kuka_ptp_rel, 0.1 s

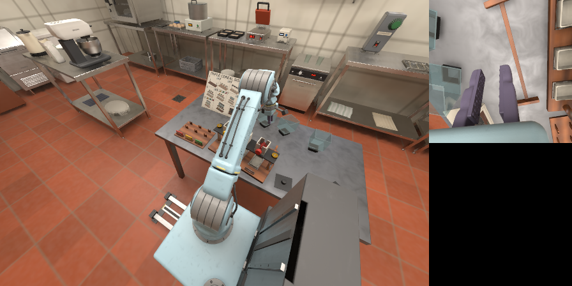R joints 83 50 -6 74 -33 69 -94, 39 -618 205, -30 2 -95, 9 100 0, 20. Torso joints 534. Base. Camera -19 118 777, 34 -55 -76, -85 -52 0

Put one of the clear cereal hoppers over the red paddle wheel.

PTP_REL {A1 0.59, A2 1.52, A3 0.96, A4 -2.50, A5 -1.33, A6 -1.22, A7 -4.58}
